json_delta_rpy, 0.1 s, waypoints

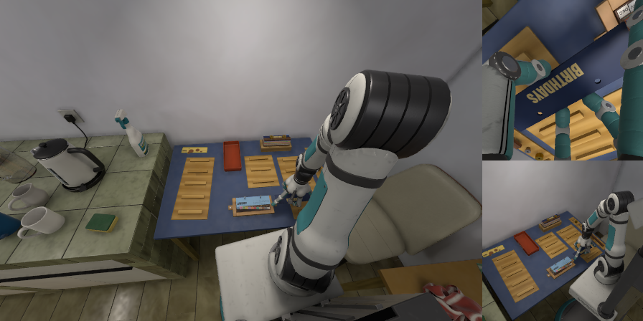R 333 -166 105, 0 -1 -100, 99 -16 0, 48, tips 0 -33 147, 99 -32 141, 19 25 147, -19 26 147, -102 -33 139. Base. Camera 15 167 844, 62 -16 -77, -24 -97 0

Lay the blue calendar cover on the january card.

{"arm": {"position": {"x": 46.3, "y": 143.0, "z": 0.0}, "rotation": {"roll": 0.4, "pitch": 0.1, "yaw": 0.0}, "grip": 0.21, "thumb": {"thumb_x": 0.0, "thumb_y": 6.7, "thumb_z": -2.7}, "index": {"index_x": 3.7, "index_y": -1.3, "index_z": -3.3}, "middle": {"middle_x": -1.4, "middle_y": -5.7, "middle_z": -1.9}, "ring": {"ring_x": 2.1, "ring_y": -4.6, "ring_z": -1.8}, "little": {"little_x": -0.6, "little_y": 0.2, "little_z": -0.6}}, "base": {"forward": 0.2, "left": 0.1, "turn_left": 0.0}}
